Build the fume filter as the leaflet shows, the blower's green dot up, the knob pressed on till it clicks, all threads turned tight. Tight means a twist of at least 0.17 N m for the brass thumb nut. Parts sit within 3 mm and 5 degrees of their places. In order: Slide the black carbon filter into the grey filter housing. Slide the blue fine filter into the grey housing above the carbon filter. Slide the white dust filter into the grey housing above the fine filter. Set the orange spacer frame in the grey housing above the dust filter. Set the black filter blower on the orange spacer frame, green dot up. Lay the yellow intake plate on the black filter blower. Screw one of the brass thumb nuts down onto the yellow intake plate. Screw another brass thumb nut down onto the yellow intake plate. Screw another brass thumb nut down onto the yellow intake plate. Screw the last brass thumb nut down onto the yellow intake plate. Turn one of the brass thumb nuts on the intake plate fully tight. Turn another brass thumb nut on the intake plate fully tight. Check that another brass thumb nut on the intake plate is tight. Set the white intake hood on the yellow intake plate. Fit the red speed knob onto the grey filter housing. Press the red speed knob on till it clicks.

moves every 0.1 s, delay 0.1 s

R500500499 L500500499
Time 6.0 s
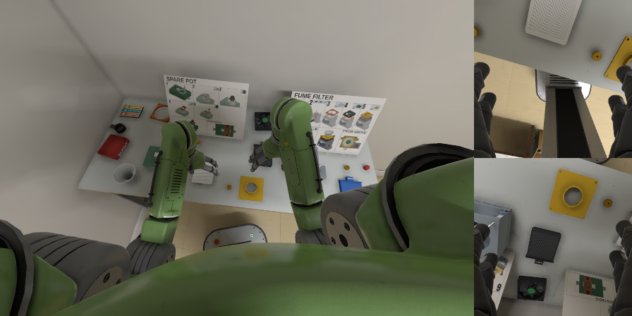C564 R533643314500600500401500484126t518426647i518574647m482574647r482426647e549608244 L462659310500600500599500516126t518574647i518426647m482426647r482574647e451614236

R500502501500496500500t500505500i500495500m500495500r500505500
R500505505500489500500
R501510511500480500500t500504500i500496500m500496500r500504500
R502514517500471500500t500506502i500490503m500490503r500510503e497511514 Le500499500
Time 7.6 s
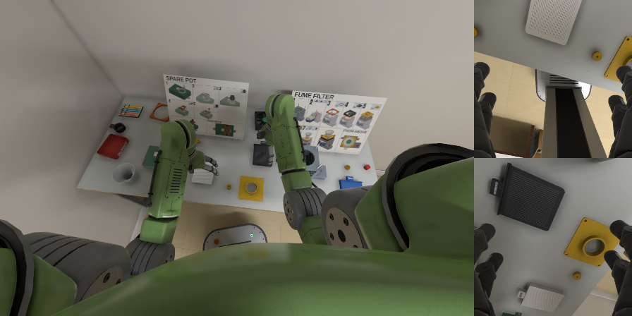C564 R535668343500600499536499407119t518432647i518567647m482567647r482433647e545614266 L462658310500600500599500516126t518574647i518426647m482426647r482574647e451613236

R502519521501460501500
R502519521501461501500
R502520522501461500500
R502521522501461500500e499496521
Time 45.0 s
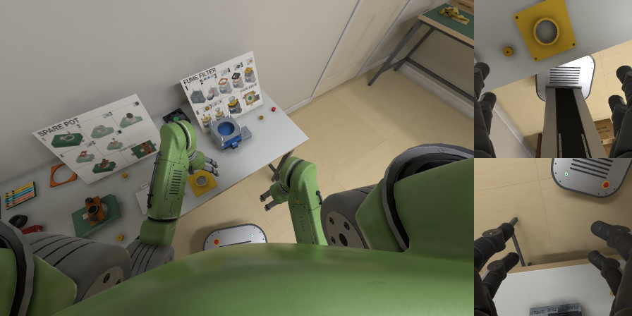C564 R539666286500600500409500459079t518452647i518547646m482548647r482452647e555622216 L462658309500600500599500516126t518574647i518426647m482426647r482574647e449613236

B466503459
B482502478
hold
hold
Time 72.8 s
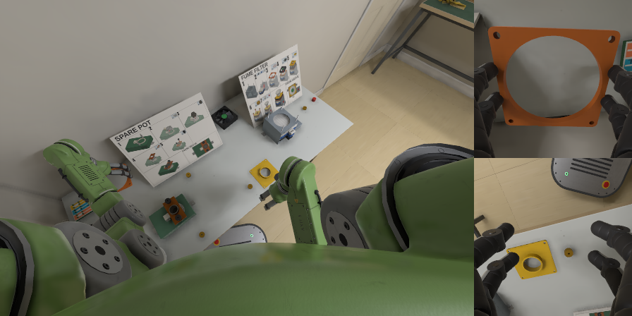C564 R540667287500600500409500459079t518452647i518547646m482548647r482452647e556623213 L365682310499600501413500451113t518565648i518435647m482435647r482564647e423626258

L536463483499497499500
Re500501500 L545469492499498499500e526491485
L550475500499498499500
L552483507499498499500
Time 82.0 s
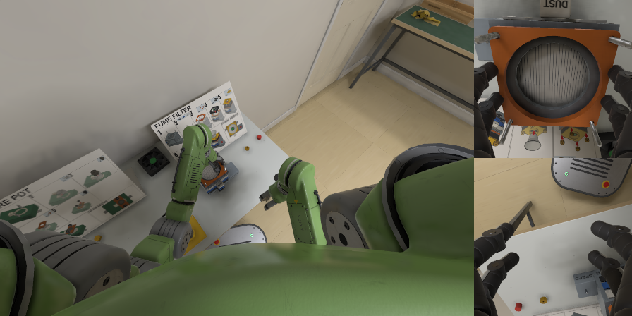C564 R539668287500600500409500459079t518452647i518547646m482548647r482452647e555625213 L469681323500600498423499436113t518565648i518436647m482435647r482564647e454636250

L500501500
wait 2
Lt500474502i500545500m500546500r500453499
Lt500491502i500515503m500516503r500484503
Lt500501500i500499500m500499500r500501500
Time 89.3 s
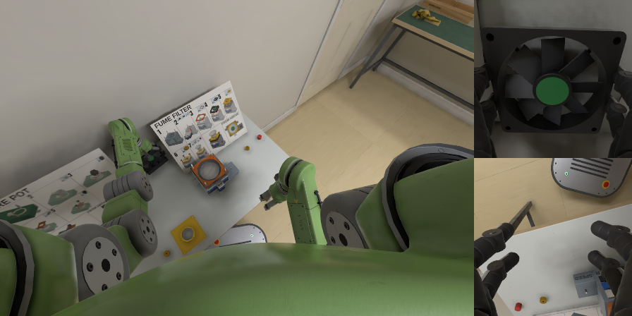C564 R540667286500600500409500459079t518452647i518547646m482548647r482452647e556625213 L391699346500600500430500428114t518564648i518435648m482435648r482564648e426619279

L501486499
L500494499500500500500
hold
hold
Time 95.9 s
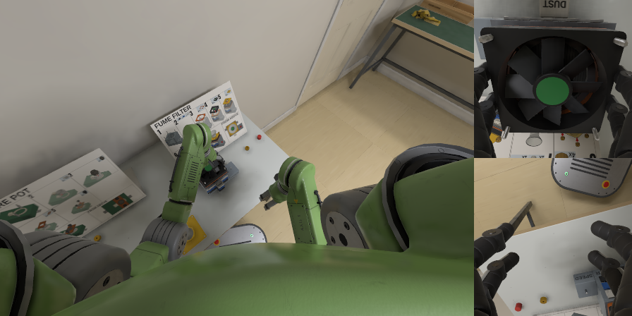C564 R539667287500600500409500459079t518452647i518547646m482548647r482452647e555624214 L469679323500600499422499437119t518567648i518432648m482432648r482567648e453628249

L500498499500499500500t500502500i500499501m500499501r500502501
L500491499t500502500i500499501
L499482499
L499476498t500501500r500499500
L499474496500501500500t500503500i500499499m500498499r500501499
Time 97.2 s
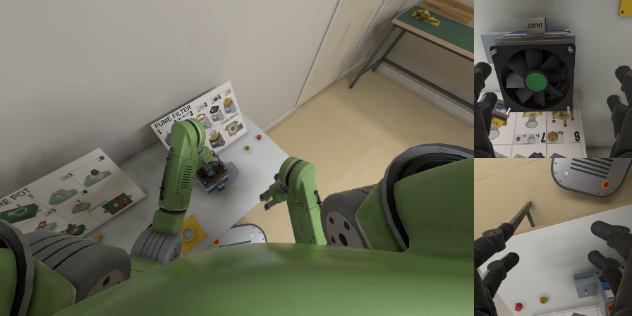C564 R539667287500600500409500459079t518452647i518547646m482548647r482452647e555624214 L468662315500600500419500442126t518573647i518427647m482427647r482573647e452622243

hold
hold
B499501501
B494502510
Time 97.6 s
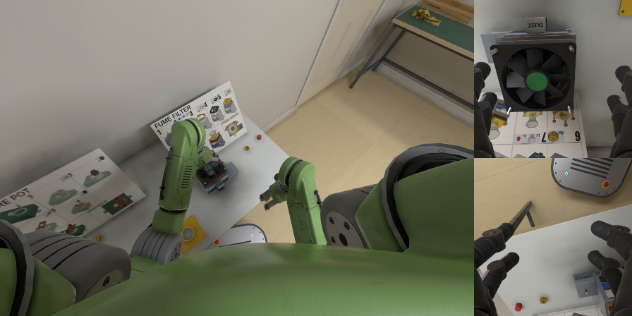C564 R539667287500600500409500459079t518452647i518547646m482548647r482452647e555624214 L468662315500600500419500442126t518573647i518427647m482427647r482573647e452622242

B486504527
B477506545
B470507558
B467508562
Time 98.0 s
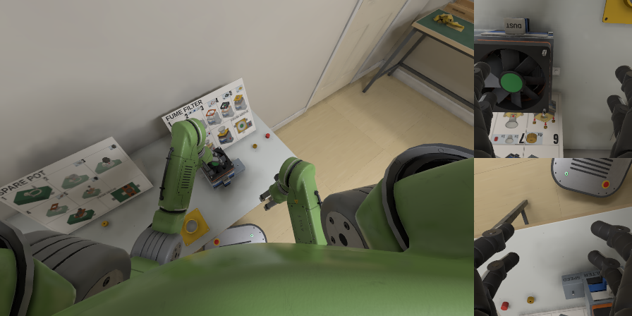C564 R539668285500600500409500459079t518452647i518547646m482548647r482452647e555624212 L468663313500600499419500442126t518573647i518427647m482427647r482573647e452622243

B469508559
B476506547
B485504531
hold
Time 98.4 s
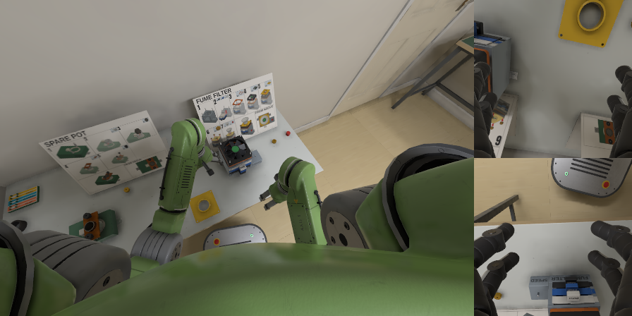C563 R540667288500600501409501459079t518452647i518547646m482548647r482452647e556624217 L468662316500600501419501442126t518573647i518427647m482427647r482573647e453622247

hold
hold
hold
hold
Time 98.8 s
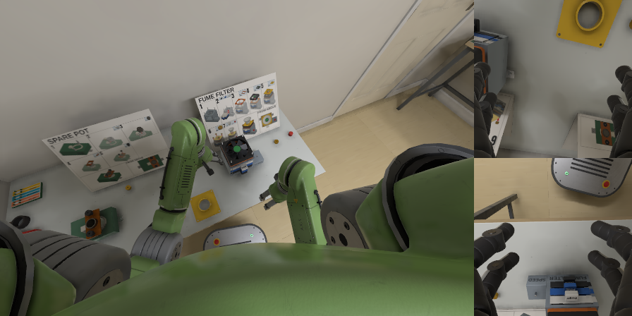C564 R539667287500600500409500459079t518452647i518547646m482548647r482452647e555624213 L468663315500600500419500442126t518573647i518427647m482427647r482573647e452622242

hold
L498504491500501500500t500496500i500504500m500504500r500496500
L498511486500503500500t500490500i500509500m500509500r500490500
L496520479500505500500t500488500i500511500m500512500r500488500
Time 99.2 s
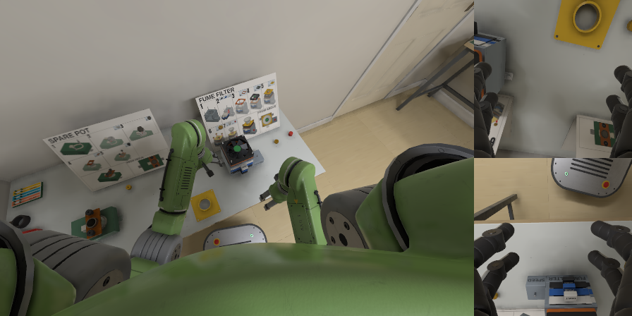C564 R540667287500600501409500459079t518452647i518547646m482548647r482452647e555624214 L467664313500600500418500443125t518570647i518430647m482430647r482570647e452622242

L495526472500506500500t500490500i500511500m500511500r500489500
L494530466500507500500t500493500i500511500m500511500r500489500
L493531463500508500500t500496500i500511500m500511500r500488500
L493531464500508500500t500496500i500511500m500511500r500489500
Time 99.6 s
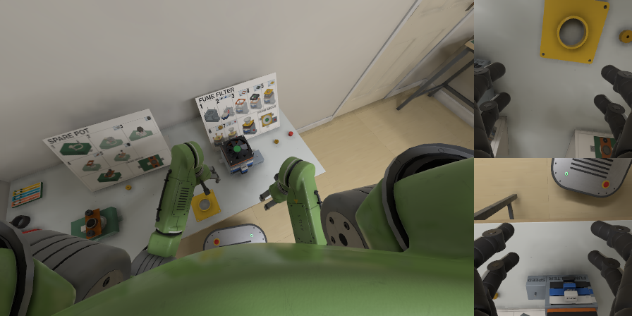C564 R539667286500600500409500459079t518452647i518547646m482548647r482452647e555624213 L465675301500600500413500451097t518557647i518444647m482444647r482555647e449627229

L494530467500507500500t500494500i500511500m500511500r500489500
L496531476500505500500t500492500i500510500m500509500r500495500
L497532485500503500500t500491500i500504500m500504500r500495500
L499527494500502500500t500491500i500503500m500503500
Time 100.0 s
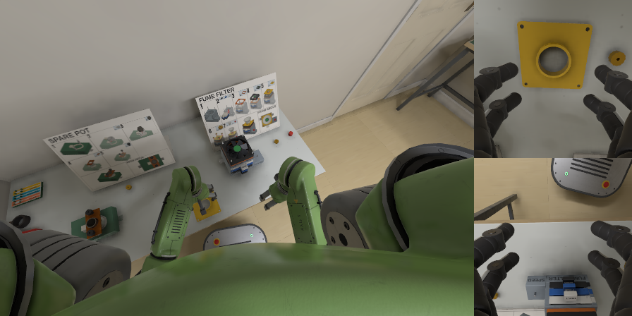C564 R539667287500600501409500459079t518452647i518547646m482548647r482452647e555624214 L463688289500600500409500459077t518549647i518457647m482457647r482544647e446629215

L500519498t500499500i500506500m500506500r500494500
L500509500t500489499i500524496m500524496r500477496
Lt500499500i500500499m500500499r500500499
Lt500498499i500494500m500494500r500506500
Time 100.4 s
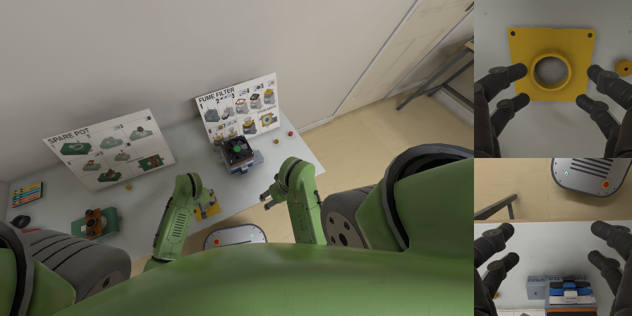C564 R539667287500600500409500459079t518452647i518547646m482548647r482452647e555624214 L463695288500600500408500460054t518540647i518470646m482470645r482530645e445631213

Lt500502500
Lr500505501
Li500498500
L500500501m500499500
L501500502
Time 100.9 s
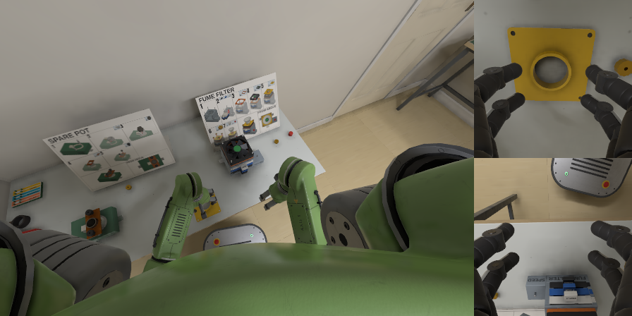C564 R539667287500600500409500459079t518452647i518547646m482548647r482452647e555624214 L463695288500600500408500460065t518541647i518460646m482460646r482541647e445631213

L501500502
hold
hold
L500508500
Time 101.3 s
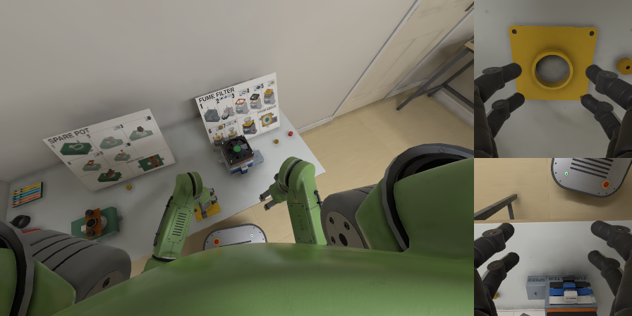C564 R539667287500600500409500459079t518452647i518547646m482548647r482452647e555624214 L463695289500600500408500460066t518541647i518459646m482460646r482541647e445631214

L500517501
L500523501
L499523501
L500521500
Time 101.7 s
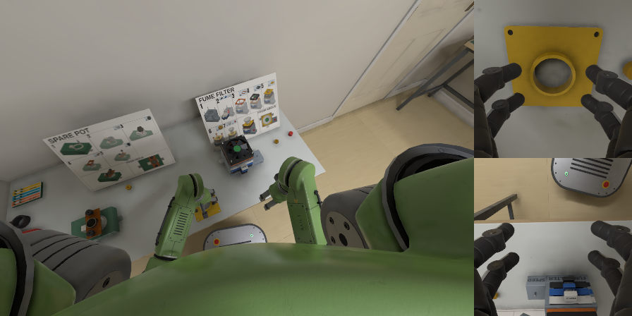C564 R539667287500600500409500459079t518452647i518547646m482548647r482452647e555624214 L463701289500600500408500460066t518541647i518459646m482460646r482541647e446632214

L500516500
L500509500
hold
hold
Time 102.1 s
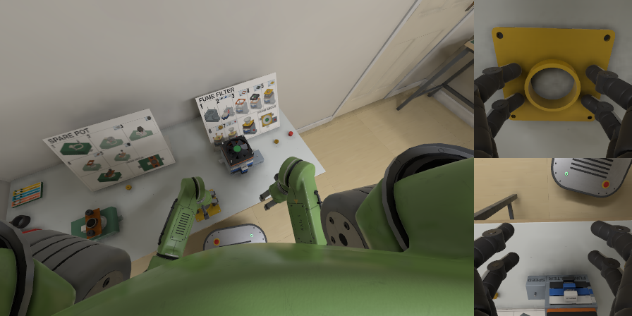C564 R539667287500600500409500459079t518452647i518547646m482548647r482452647e555624214 L463707289500600500408500460066t518541647i518459646m482460646r482541647e446634215

hold
Lt500494500i500506500m500506500r500494500
Lt500489500i500511500m500511500r500489500
Lt500488500i500512500m500512500r500488500
Lt500495500i500505500m500505500r500489500
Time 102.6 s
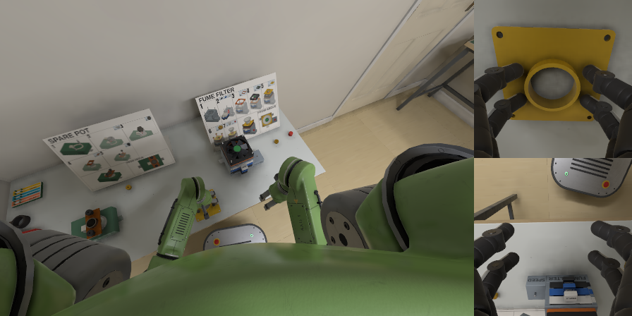C564 R539667287500600500409500459079t518452647i518547646m482548647r482452647e555624214 L463707289500600500408500460056t518536647i518464646m482464646r482538647e446634215

Lt500496500i500505500m500499500r500495500
Lt500494499i500508499m500508499r500493499
Lt500481494i500527492m500528492r500474492
Lt500469487i500542481m500544480r500458481
L500497499t500466485i500546477m500547476r500454477
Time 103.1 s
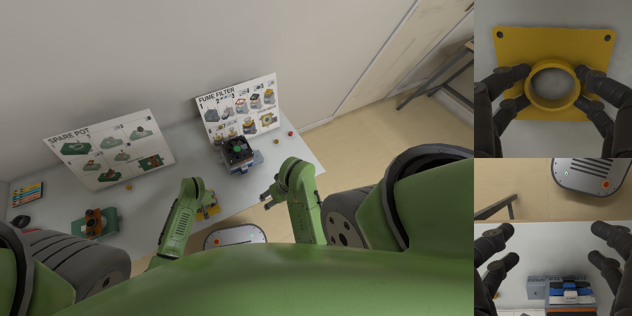C564 R539667287500600500409500459079t518452647i518547646m482548647r482452647e555624214 L463707289500600500408500460042t519529647i518471646m482469646r482530646e446634215

L500490499t499468486i500544478m500545478r500455478
L500482500r500457479
L500475501t499470487i500542479m500543479r500458480
L500475500t499471488i500542480m500542480r500459481
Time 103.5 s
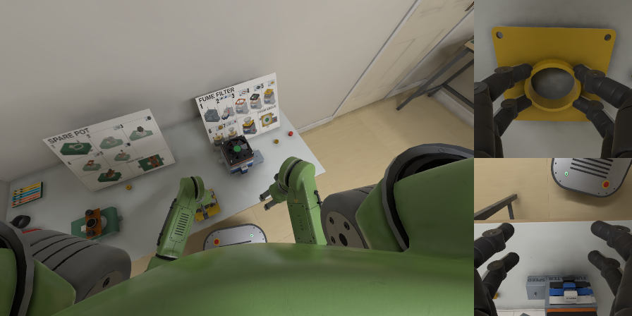C564 R539667287500600500409500459079t518452647i518547646m482548647r482452647e555624214 L463704289500600500408500460040t519527646i518472646m482471646r482529646e446633214

L500480500
L500488500
hold
Li500541481
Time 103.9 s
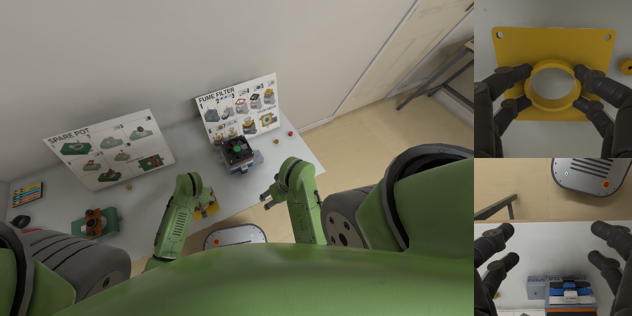C564 R539667287500600500409500459079t518452647i518547646m482548647r482452647e555624214 L463696289500600500408500460040t519527646i518472646m482471646r482529646e445632214

hold
Lm500542481
L502496503
L506489509
L511480517
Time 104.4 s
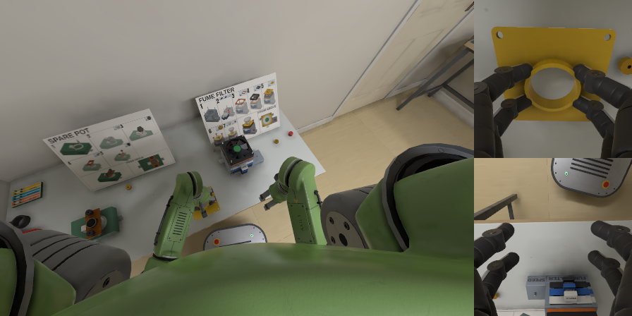C564 R539667287500600500409500459079t518452647i518547646m482548647r482452647e555624214 L463695290500600500408500460040t519527646i518472646m482471646r482529646e446632214

L516472526
L520466532
Re500501500 L522463534e511490541
L523462535
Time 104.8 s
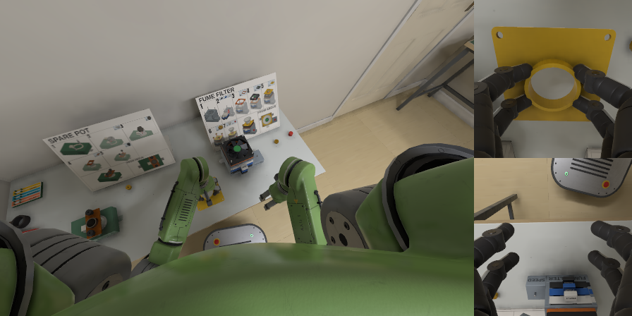C564 R539667287500600500409500459079t518452647i518547646m482548647r482452647e555624214 L470684299500600500408500460040t519527646i518472646m482471646r482529646e448631226

L524463536
L525467537
L526472540
L528479543i501541481m501542481r501460482
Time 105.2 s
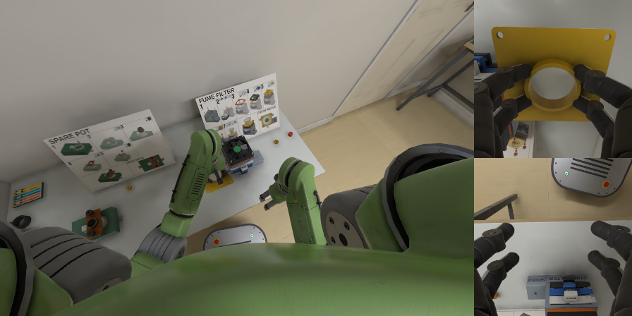C564 R539668287500600500409500459079t518452647i518547646m482548647r482452647e555625214 L480670314500600500408500460040t519527646i518472646m482471646r482529646e454626244

L530487545
L530491545
L530492544
L526495539
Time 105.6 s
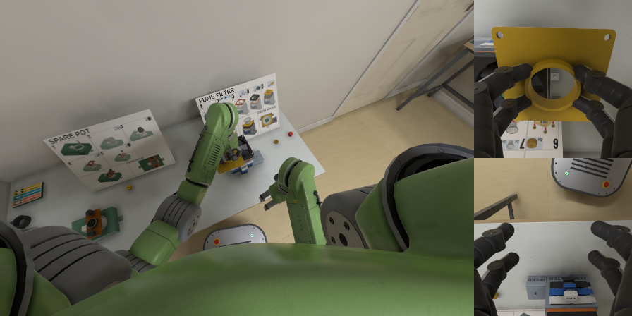C564 R539668287500600500409500459079t518452647i518547646m482548647r482452647e555625213 L492664333500600499408499460040t519527646i518472646m482471646r482529646e463620264

L520502531502499499500
L513509519
L505515508
L500515501
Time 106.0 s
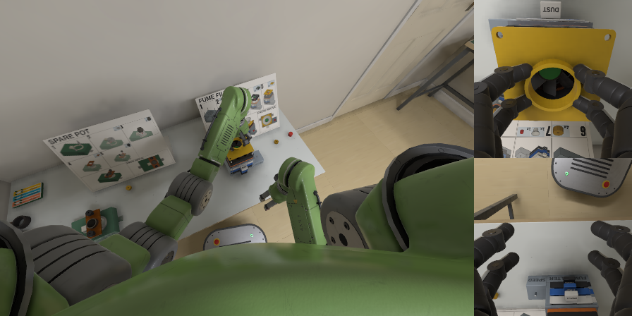C564 R539668286500600500409500459079t518452647i518547646m482548647r482452647e555625213 L501664346500600500409500459040t519527646i518472646m482471646r482529646e470616277

hold
hold
L500500499
L500500499
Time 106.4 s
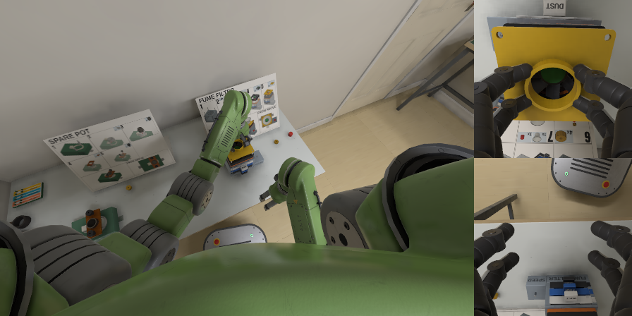C564 R539668286500600500409500459079t518452647i518547646m482548647r482452647e555625213 L501668347500600501409500459040t519527646i518472646m482471646r482529646e470618277

Re500506501 L500502499e501506501
L499505498i501541481m501542481r501460482
L499507498i501541481m501542481r501460482
L500506498i501541481m501542481r501460482
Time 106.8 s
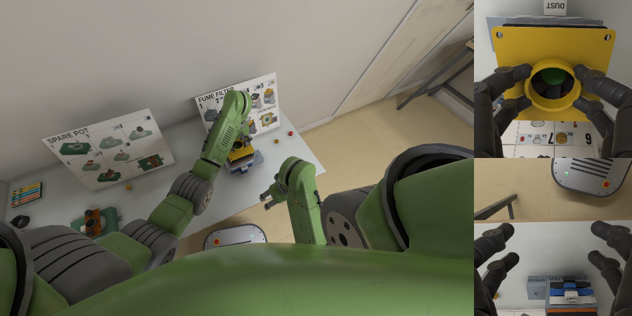C564 R539667286500600500409500459079t518452647i518547646m482548647r482452647e555625214 L501668347500600501409500459040t519527646i518472646m482471646r482529646e470618277

L500508498i501541481m501542481r501460482
L499510499i501541480m501542480r501460481
L499508499i501541480m501542480r501460481
Li501541480m501542480r501459481
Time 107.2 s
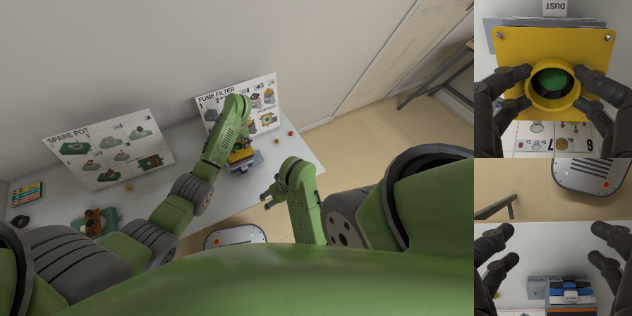C564 R539667286500600500409500459079t518452647i518547646m482548647r482452647e555625214 L502671347500600501409501459040t519527646i518472646m482471646r482529646e470619277

Li501541480m501542480r501459481
Li501542480m501543480r502459481
Li502542480m502543480r502459481
Lt499485495i501523493m501523493r501478493
Lt500499500i500501500m500501500r500499500
Lt500501500i500499500m500499500r500501500
Lt500501500i500499500m500499500r500501500
Lt500501500i500499500m500499500r500501500
Lt500502500i500498500m500498500r500502500
L499497499t500508500i500493500m500493500r500507500
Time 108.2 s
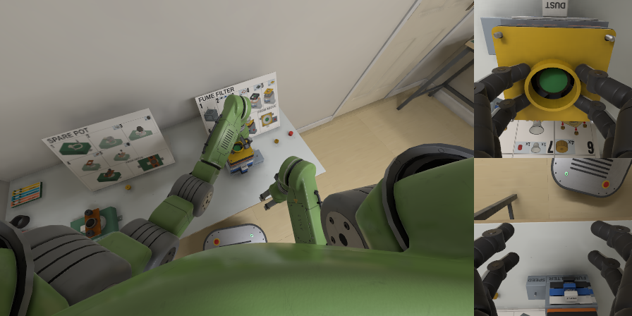C564 R539667287500600500409500459079t518452647i518547646m482548647r482452647e555625214 L502672347500600501409501459045t519530646i518469646m482468646r482531646e470620277

L499489499t499510500i500492500m500492500r500509500
L500482499t499506500m500495500r500506500
L500481499i500498500m500499500r500502500
L500486499t500499500
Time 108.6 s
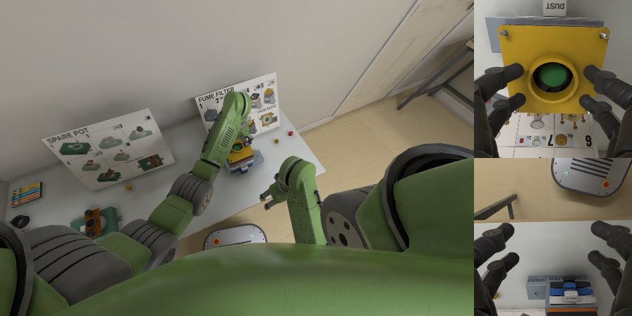C564 R539667286500600500409500459079t518452647i518547646m482548647r482452647e555625214 L502667347500600501409501459061t518539646i518462646m482461646r482539646e470618277

hold
hold
hold
L499499499
L497498496500498500500t500495500i500505500m500506500r500495500
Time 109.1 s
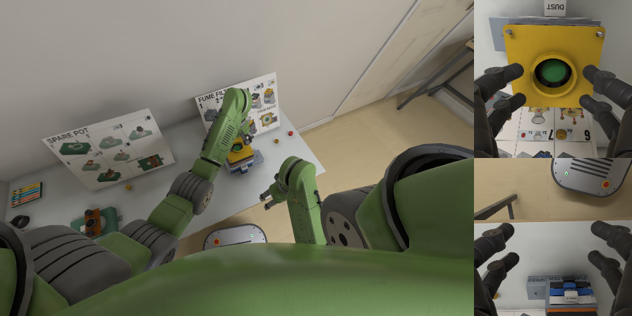C564 R539667286500600500409500459079t518452647i518547646m482548647r482452647e555625214 L502665347500600501409501459060t519538646i518462646m482461646r482539646e470617277

L493497490500495500500t500489500i500511500m500511500r500489500
L487495483500491500500t500493501i500507501m500507501r500492501
L481492476500486500500t500492499i500513498m500513498r500487498
L475493470499483500500t500499500i500501500m500502500r500499500
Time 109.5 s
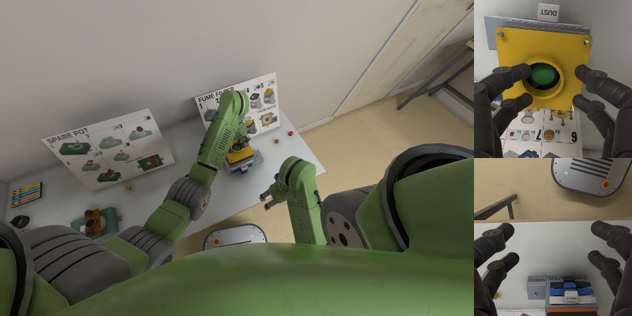C564 R539667286500600500409500459079t518452647i518547646m482548647r482452647e555625214 L498663342500600501413501451044t519529647i518470647m482470647r482530646e468619274

L471498464499482500500t500497500i500503500m500504500r500497500
L469505461499482501500t500486496i500518495m500519494r500482495
L468512459499483501500t500499500i500501500m500500501r500499500
L468517458499484501500i500496501m500495501r500504501
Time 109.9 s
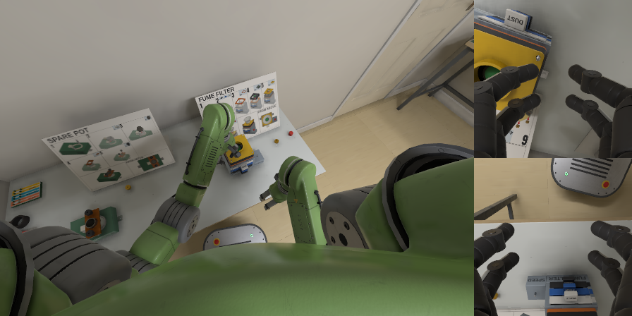C564 R539667287500600500409500459079t518452647i518547646m482548647r482452647e555625214 L486664328500600501428501430022t519519644i518482644m482483644r482518644e461623261

L469520458499485500500r500509503
L469521459499486500500
L469522459499486501500
L468522460500486501500
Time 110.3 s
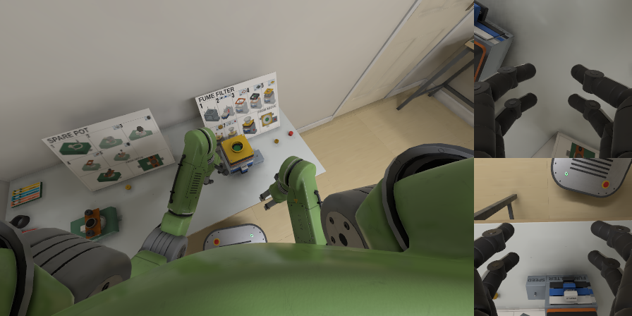C564 R539667287500600500409500459079t518452647i518547646m482548647r482452647e555625214 L473672311501600500445501417036t519526646i518474646m482474646r482526647e453630242

L468521460500485501500
L468520460499485500500
L467519460499485500500
L467519461500485501500
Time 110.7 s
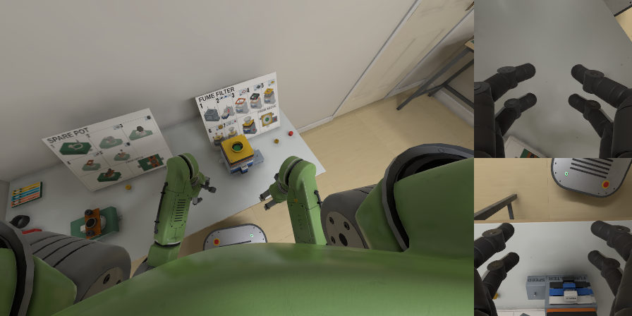C564 R539667287500600500409500459079t518452647i518547646m482548647r482452647e555625214 L460680294501600500464500407036t519526646i518474646m482474646r482526647e448634222

L467520461500484501500
L470522465499486501500
L475525471499488500500
L483526481500492501500
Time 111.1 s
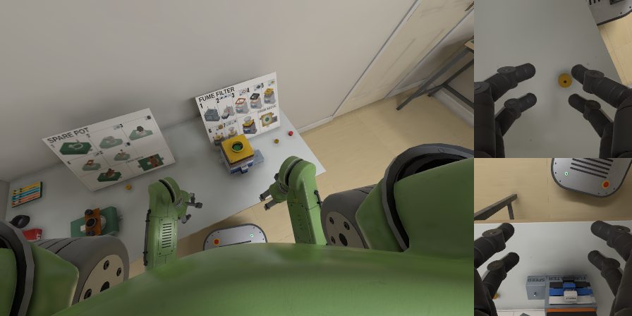C564 R539667287500600500409500459079t518452647i518547646m482548647r482452647e555625215 L447689279500600500484500401036t519526646i518474646m482474646r482526647e452632204

L492523491
L498516498
L500507501500500500500
hold
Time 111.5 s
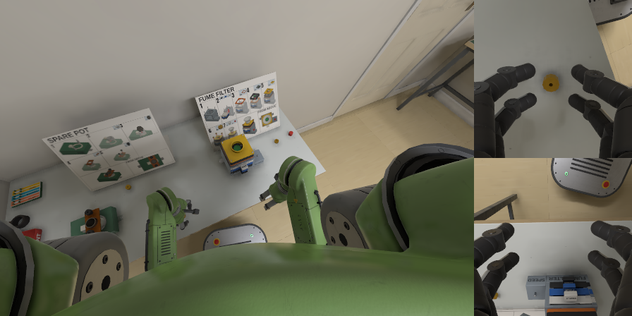C564 R539667287500600500409500459079t518452647i518547646m482548647r482452647e555625214 L443698275500600500490500401036t519526646i518474646m482474646r482526647e455632200

hold
hold
L500506500500499500500
L500513501500497500500
L500518501500497500500
